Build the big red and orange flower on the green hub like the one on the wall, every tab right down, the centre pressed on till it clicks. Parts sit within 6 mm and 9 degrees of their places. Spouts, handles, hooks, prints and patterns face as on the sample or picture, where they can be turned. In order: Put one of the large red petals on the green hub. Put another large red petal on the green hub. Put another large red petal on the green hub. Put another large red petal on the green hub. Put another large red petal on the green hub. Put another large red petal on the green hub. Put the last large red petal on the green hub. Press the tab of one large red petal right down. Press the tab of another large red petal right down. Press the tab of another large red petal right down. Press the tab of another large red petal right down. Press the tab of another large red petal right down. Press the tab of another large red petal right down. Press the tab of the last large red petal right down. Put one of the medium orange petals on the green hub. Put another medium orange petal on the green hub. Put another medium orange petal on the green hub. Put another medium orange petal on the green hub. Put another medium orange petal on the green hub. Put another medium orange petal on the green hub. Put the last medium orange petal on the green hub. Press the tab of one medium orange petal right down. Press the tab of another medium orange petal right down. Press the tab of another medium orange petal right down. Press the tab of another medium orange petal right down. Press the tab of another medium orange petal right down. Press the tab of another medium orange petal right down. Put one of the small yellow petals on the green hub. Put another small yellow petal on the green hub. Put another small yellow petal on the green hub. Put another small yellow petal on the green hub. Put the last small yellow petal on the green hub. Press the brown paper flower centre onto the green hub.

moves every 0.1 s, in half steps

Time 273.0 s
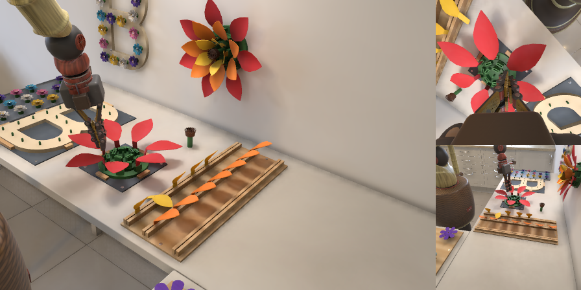C531 R430643485516598512402517486000e389495416

hold
hold
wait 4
R496504494
R494510490499502502500
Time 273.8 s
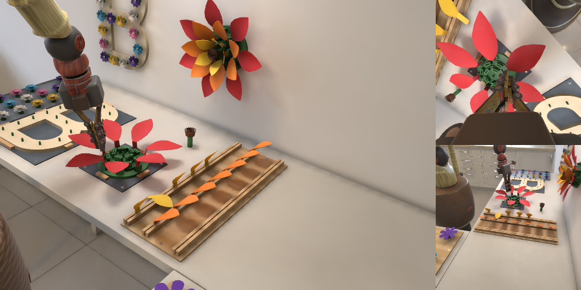C531 R430644484515598512402517487000e389495416

R495512491
R500512496
R501510498
R502508501
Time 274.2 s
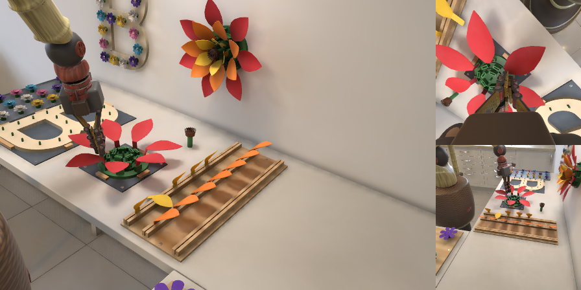C531 R429647484515598512402516487000e390496418

R504504502
R505502503
R505502503
R506502501
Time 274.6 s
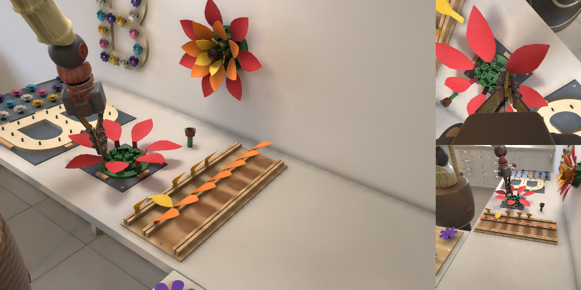C531 R431648485515598512402516487000e391497419

R504506500
R501508498
R499510497
R500512496
